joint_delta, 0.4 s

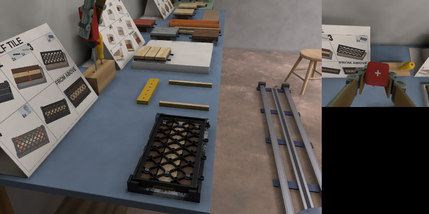R joints 5 45 94 -4 19 6, 987 -91 214, 37 -6 -93, -13 -99 1, 41. Torso joints 228. Camera 563 777 452, 18 -85 -50, -98 -21 -1

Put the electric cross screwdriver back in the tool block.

R542536436611520296491
